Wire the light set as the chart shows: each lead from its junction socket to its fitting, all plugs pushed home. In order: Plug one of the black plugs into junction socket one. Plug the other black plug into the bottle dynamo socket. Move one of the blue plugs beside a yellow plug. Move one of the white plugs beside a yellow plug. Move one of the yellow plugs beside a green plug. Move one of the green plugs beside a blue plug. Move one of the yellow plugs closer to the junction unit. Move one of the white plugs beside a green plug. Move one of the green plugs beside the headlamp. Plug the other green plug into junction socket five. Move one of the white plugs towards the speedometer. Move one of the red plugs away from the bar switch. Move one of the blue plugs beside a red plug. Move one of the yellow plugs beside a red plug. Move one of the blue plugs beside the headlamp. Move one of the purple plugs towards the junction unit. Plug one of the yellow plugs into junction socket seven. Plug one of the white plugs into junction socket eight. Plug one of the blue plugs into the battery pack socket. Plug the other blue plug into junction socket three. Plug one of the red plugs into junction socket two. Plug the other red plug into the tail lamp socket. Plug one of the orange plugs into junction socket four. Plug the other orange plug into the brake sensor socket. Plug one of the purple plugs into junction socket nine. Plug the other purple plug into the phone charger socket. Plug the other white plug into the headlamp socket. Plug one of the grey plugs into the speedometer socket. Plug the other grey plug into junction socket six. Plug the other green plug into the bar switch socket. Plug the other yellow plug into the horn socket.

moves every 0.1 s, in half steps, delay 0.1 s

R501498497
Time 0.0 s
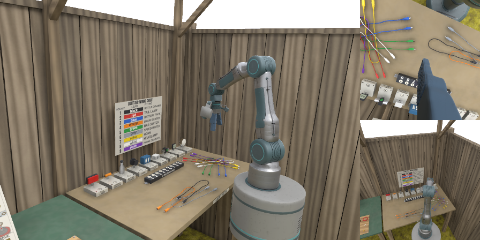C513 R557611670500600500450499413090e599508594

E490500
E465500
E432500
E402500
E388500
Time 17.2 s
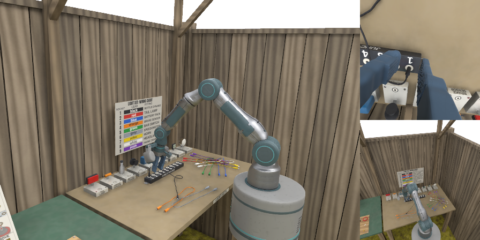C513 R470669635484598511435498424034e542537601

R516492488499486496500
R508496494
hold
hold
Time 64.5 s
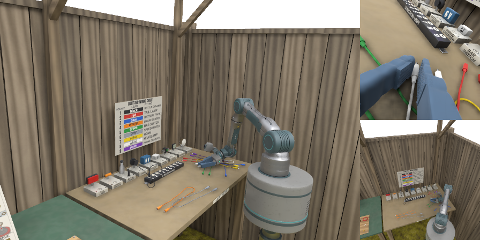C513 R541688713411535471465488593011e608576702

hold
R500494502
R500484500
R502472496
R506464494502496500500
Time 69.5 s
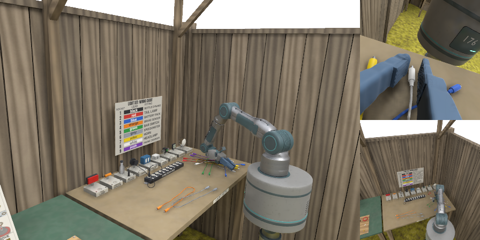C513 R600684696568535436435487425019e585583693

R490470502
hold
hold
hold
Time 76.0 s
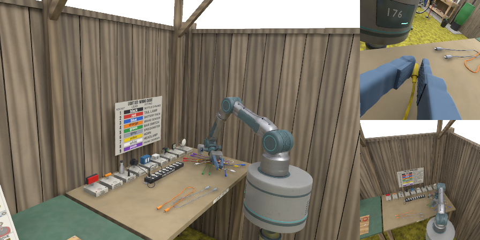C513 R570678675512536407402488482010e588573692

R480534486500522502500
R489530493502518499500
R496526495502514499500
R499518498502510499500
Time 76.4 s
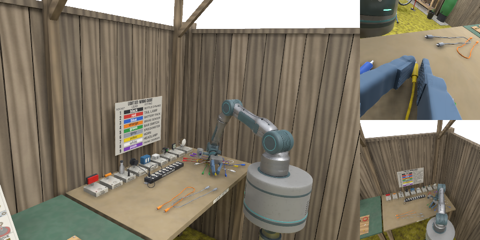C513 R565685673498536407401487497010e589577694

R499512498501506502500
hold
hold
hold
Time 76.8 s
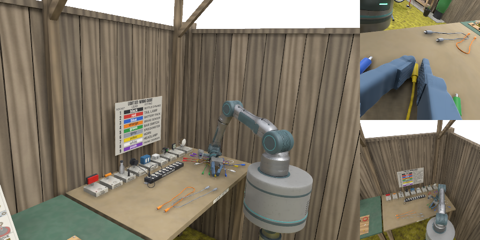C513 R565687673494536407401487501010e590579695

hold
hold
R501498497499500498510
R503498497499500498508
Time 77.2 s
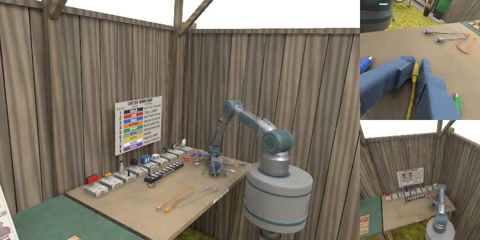C513 R565687673494536407401487501010e590579695

hold
R501494497
R499486498
R497474499502500499516
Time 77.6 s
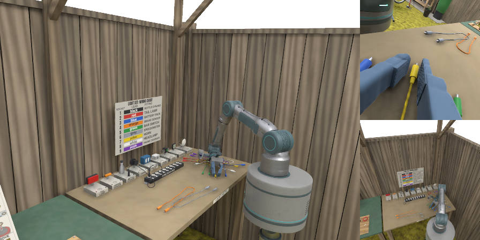C513 R565687673494536407401487501018e590579695

R496462506
R496456510501500502500
R497470508
R499486503
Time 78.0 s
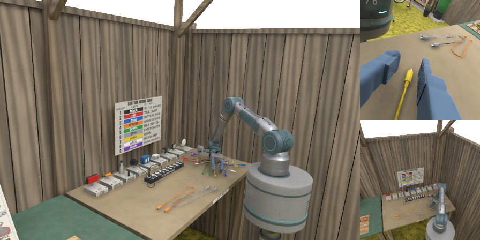C513 R564680674494537407401487501034e591574694

hold
hold
hold
hold
R489500514500508500500
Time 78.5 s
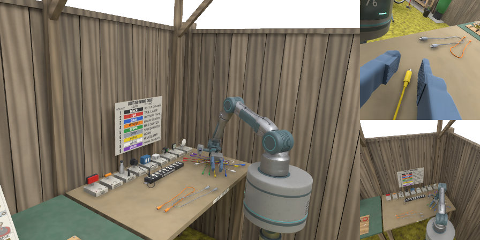C513 R564679675494536407401487501034e591573693

R475500533500518500500
R467502547500524500500
R465500550500526500500
R472500539500522500500
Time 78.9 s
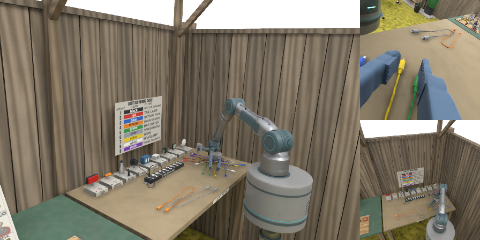C513 R559680682483536408402487514034e593576696

R482500523500514500500
R491498508500506500500
hold
hold
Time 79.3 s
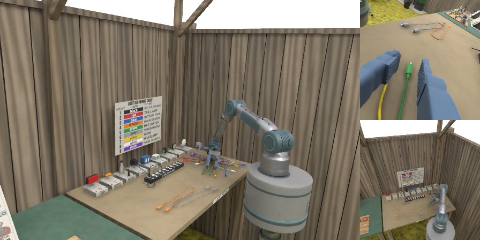C513 R555680687475536410403488522034e595578697

hold
R502506486500498500482
R502514474500496500500
R500522468500494500500
R500524471500494500500
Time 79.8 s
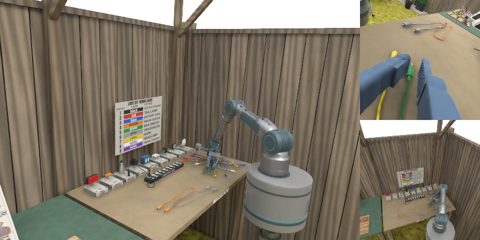C513 R555682684476536410403488520016e594579697

R501524480
R501520490
R500514496
R500510496
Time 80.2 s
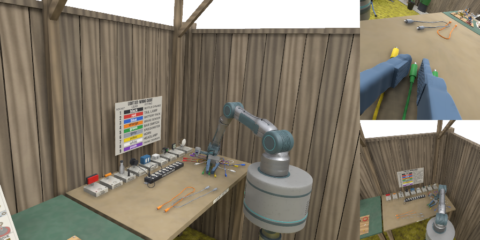C513 R555687681478535409402488518016e592582697

hold
R498504497501500502493
hold
hold
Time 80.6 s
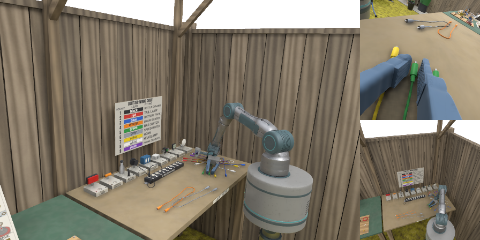C513 R556688681479535409402488518015e592583697

hold
hold
hold
R498494497
R501484497503500501500
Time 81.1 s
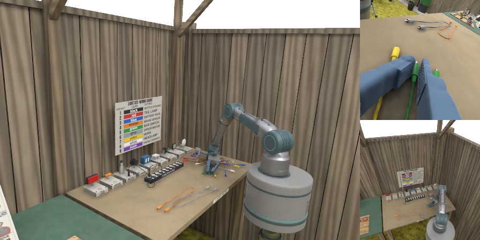C513 R556688681479535409402488518010e592584697

R503470498
R509458499500498500500
R522444500500492500500
R537436498500484500495
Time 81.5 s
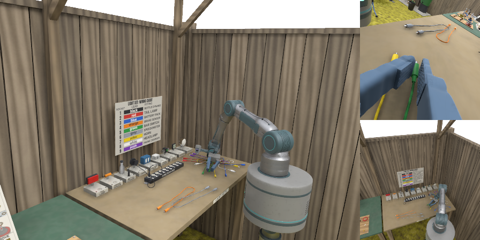C513 R556682681480535409402487517010e592579696

R558446491500478500495
R572470482500474500495
R572508474500474500500
R559538470500474500500
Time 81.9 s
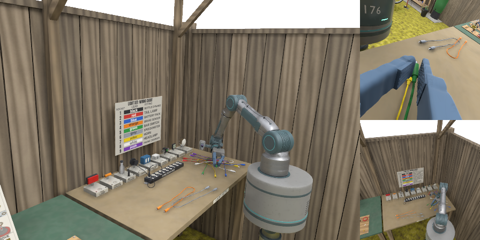C513 R569673679494536407401487501010e595570694

R537550474500478500500
R518546480500484500500
R509538489500490500500
R505530494502492499500
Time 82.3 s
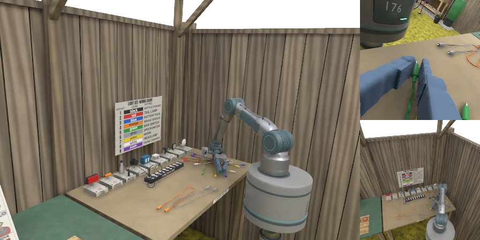C513 R576683675507535407402487488010e592576695

R501520498502494499500
R500510498
R501504498
hold
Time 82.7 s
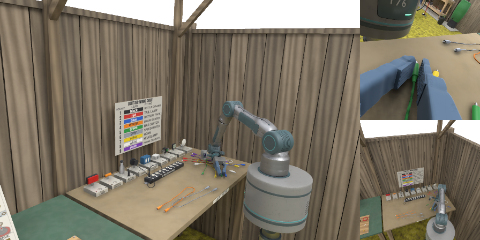C513 R576687675510536407402487484010e590580695

hold
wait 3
R500498498500500500510
R500498498500500500508
hold
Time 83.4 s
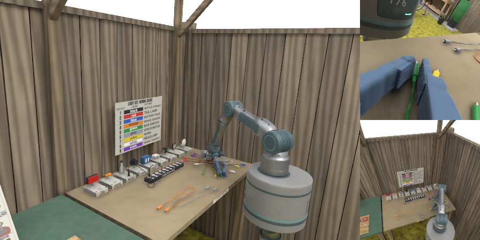C513 R576687675510536407402487484013e590580696

R501494498
R501486498
R500474498500500500516
R495462505
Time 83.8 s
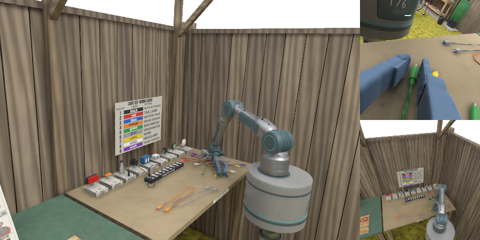C513 R576686675510536407402487484018e591579695

R492456510
R496468507
hold
hold
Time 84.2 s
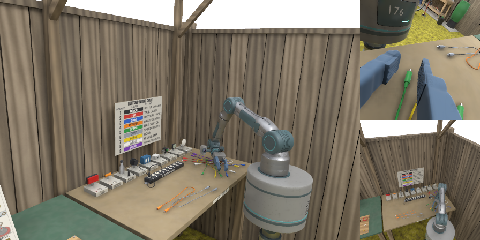C513 R575679676510536407402487484034e591574694

hold
hold
hold
R484498500500506500500
R468500504500514500500
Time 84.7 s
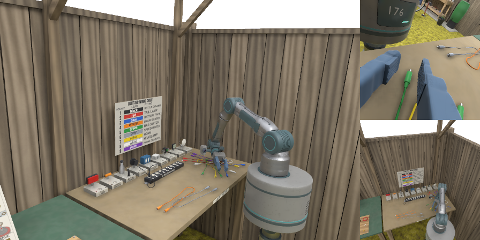C513 R575679676510536407402487484034e591574694

R458502506500518500500
R456500506500520500500
R466500504501518502500
R477500502501512502500
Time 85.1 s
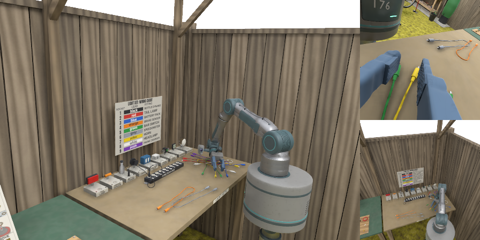C513 R567680678500535406401488496034e591576694

hold
hold
R499498498
hold
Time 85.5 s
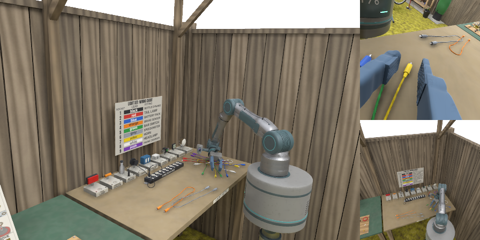C513 R564680679494535407401487501034e591576695

R502498495500502500482
R504506485500510500500
R507514477500518500500
R509520472500520500500
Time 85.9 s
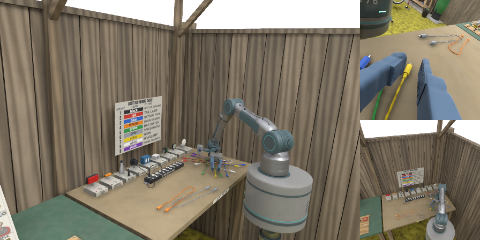C513 R564681678492535407401487504016e592576695

R508522471502518499500
R503524480502512499500
R499522491
R500516496
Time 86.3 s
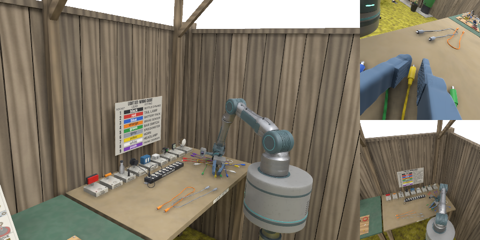C513 R565686673480535409402487516016e595576697

R501512497
R501510497501500502495
R502510499
hold
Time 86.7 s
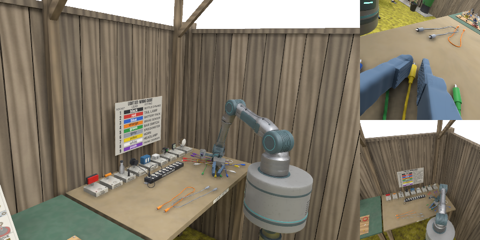C513 R564687672480536409402489517014e594578697

hold
R503506498502500503497
hold
hold
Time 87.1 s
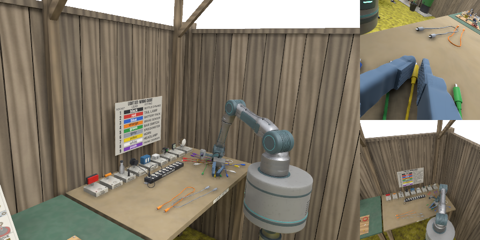C513 R564688672480536409402488517009e594578697

R503502498499498503506
R503498498
R503496498
R503496498501500502500
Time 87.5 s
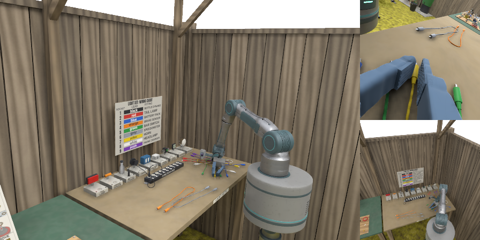C513 R564687673480535409402488517010e594578697

R504498500
R504500502
R501504502
R500510500
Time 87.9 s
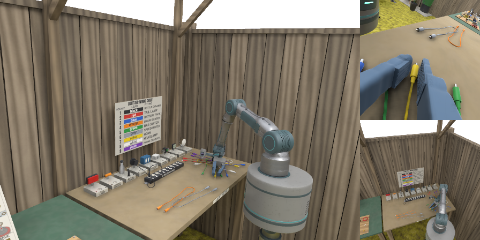C513 R565687673480536409402488517015e595577697

R500510500501500502495
hold
hold
hold
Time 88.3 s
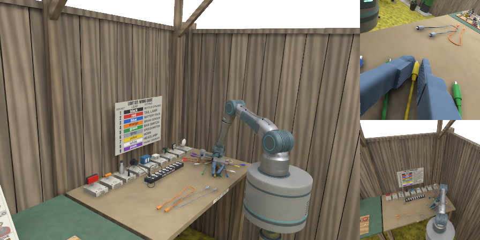C513 R564688674480536409402488517011e595579697

R502502496501498502497
hold
hold
R502498496502500499505
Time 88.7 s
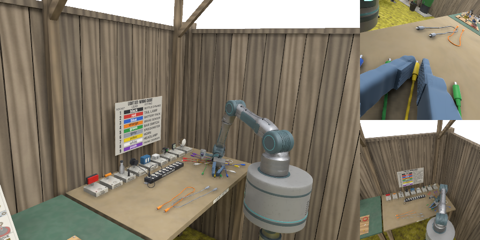C513 R564688674480535409402487517010e595579697

R505496497
R505494497
R501492497500500500500
R498494497500506500500
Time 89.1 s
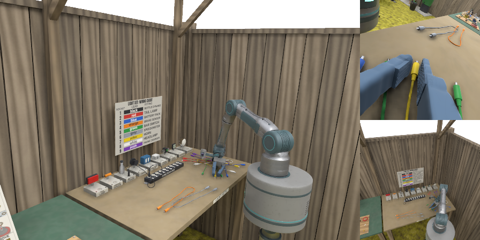C513 R565688674480536409402487517015e595578697

R498496497500512500500
R498502497500510500500
R499506498
R499508496500502500500
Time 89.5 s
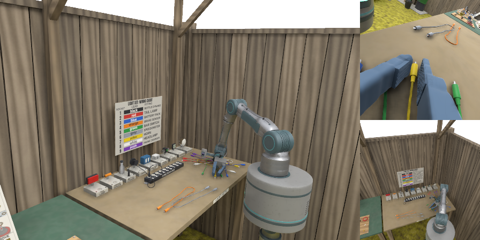C513 R564687673474535410403487522014e597577698

hold
R500502497501500502495
hold
hold
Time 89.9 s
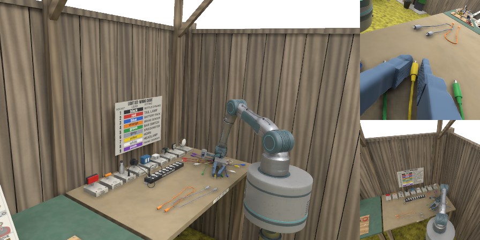C513 R564688673474535410404488523014e597578698

hold
hold
hold
hold
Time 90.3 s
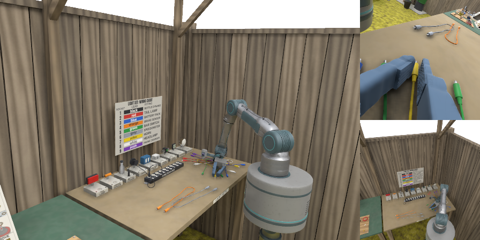C513 R565688673474535410404487523011e597578698

hold
hold
R499494498
R500484497502502499500
